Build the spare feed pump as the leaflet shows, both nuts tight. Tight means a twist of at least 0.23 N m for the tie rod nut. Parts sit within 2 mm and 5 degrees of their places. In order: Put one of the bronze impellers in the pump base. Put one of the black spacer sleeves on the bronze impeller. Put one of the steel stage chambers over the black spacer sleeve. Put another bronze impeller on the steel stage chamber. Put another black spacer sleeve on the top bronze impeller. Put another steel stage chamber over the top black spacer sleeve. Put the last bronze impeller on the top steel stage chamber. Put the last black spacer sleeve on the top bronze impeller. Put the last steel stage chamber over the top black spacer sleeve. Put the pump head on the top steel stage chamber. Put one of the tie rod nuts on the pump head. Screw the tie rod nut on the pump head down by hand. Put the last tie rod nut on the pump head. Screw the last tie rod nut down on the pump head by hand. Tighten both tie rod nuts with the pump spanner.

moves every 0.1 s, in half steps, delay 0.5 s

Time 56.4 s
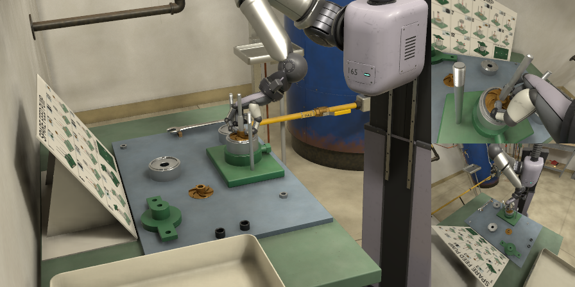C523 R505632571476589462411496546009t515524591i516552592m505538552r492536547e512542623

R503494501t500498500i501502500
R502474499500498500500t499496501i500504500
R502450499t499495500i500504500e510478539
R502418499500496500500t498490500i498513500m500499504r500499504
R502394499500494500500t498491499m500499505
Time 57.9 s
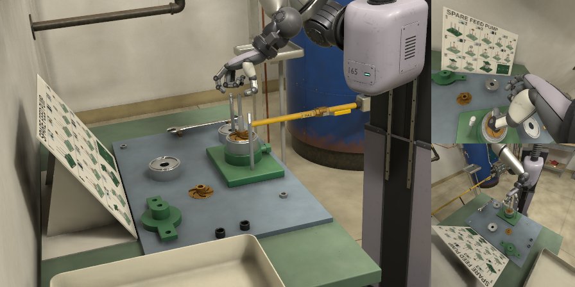C523 R501603560480589460408497539029t513511591i513568591m506537562r492534555e520533634

R515600405497492499500
R516602407497490499500
R516602407497490499500
R515600409497492499500
R515594412497492499500
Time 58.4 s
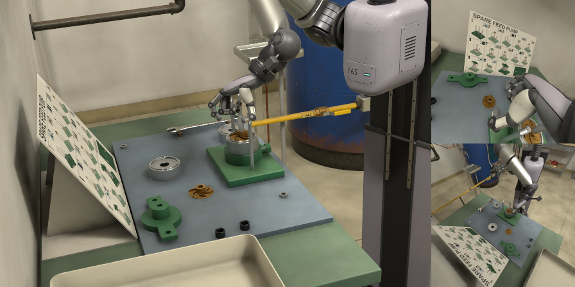C523 R500615537483589458406498534029t513511591i513568591m506536562r492534555e518540611

R515588419497492499500
R513574430
R511560446497496499500
R508538465
R505520482
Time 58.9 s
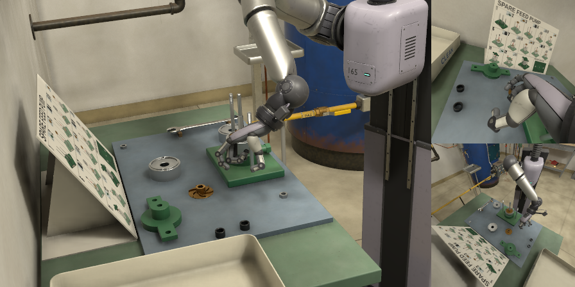C523 R503636518486589456404499528029t513511591i513568591m506536562r492534555e520555591

hold
R502500499500498500500
hold
hold
hold
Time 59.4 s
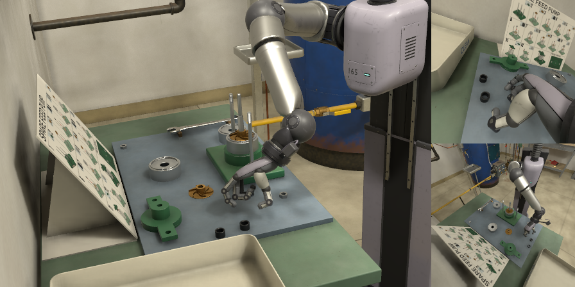C523 R504647507488588455403500526029t513511591i513568591m506536562r492534555e524567582

R498508489t500503500i500496500
R494518477t500505500i500495500
R493526468t501505500i500495500
R491526465i501496500
R494524470t501502500
R495518479i500498500
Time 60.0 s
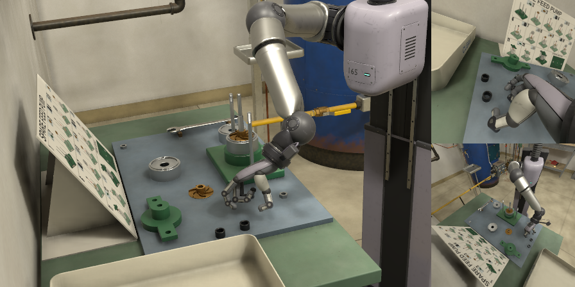C523 R504648507488588455403500525029t513511591i513568591m506536562r492534555e524567582

R498510487t500499500i500498500
Rt500506498i501491497m500500498r500500498
Rt500502500i500498500m499500500r500500501
Rt501508498i501494498m500500498r500500499
Rt500499501i499505502m500500501r500500501
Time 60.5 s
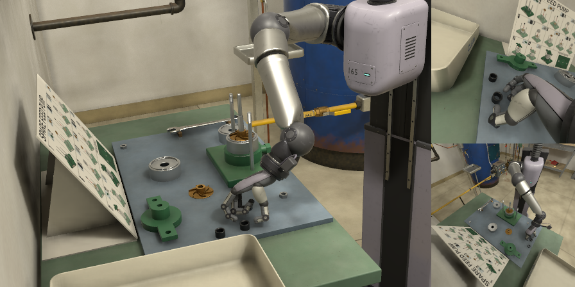C523 R503653501488588455403500525020t514517591i514561591m506536562r492534555e526575578

hold
Rt500502501i500497502
Ri500495500
R501498502t501504500i501495500
Rt501504500i501494500
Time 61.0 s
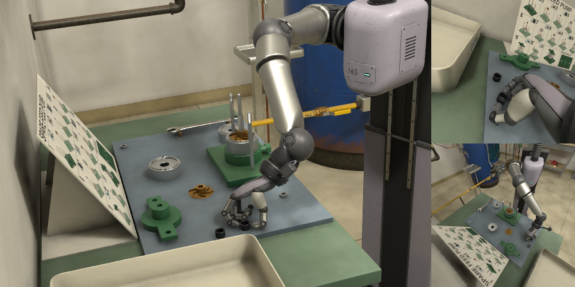C523 R502654500488588455403500525011t514522589i515555590m505536561r492534555e527576578

Rt500499499i500498499
Rt500502499i501496498m500500499r500500499
Rt500505498i501495497m500500497r500500497
hold
R501488502500502500500t501506498i501494498m500500497
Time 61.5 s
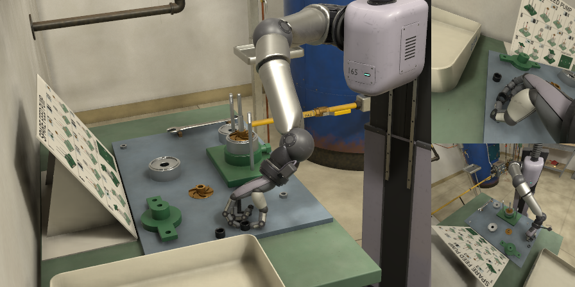C523 R503654500488588455403500525009t514523591i515554592m505536562r492534555e527576578

R502470506500504500500t501506498m500500497r500500498
R502448520500506500500i501493497r500500498
R503428544500510500500t500506498m500500497r500500498
R506416566500512500500r500500498
R506408583500512500500t500507497m500500498r500500498
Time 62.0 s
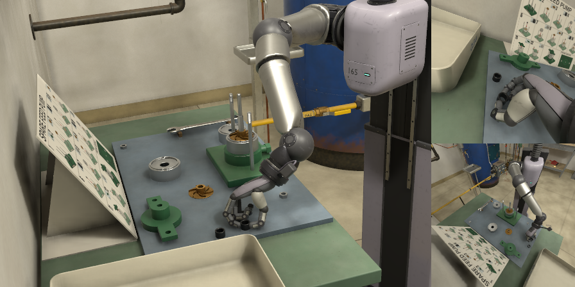C523 R502654500488588455403500525008t515524590i515552591m505536559r492534553e527576578

R507406592500514500500t500508497i501492496m500500498r500501498
R507404595500514500500r500501498
R508404596500514500500t501508497m500501498
R508404596500514500500r500501499
R508404596500514500500r500501499
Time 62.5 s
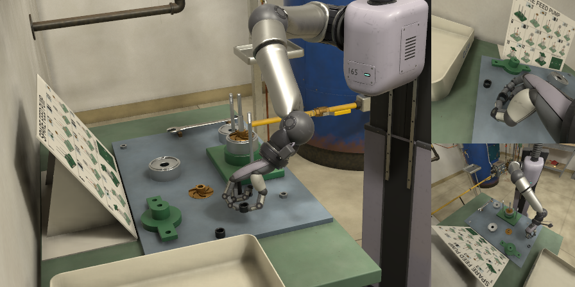C523 R503640509485588455405500531007t515525590i515552592m505537555r492534550e523563584

R506404598502514499500
R506408600502514499500
R506416605502516499500e497450602
R508428611503516501500
R508444618501516502500
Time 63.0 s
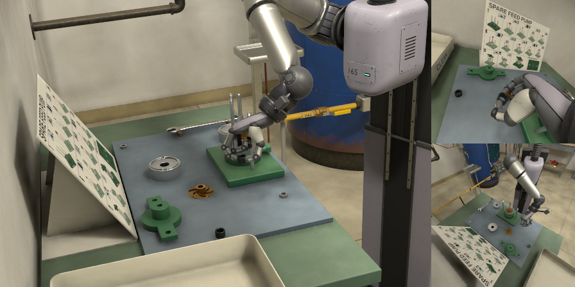C523 R503623526482588456408500539008t515525590i515552592m505537553r492535548e520545601

R509462620500516500500
R509480615500514500500
R507494602502512499500
R506502583502510499500
R504504558
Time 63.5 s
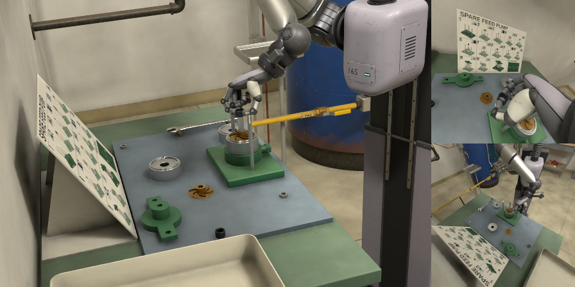C523 R504605549477588459413500549008t515525590i515552592m505538553r492536547e520534621

R504504534
R501502516
hold
R501500502501502502500
R502500499
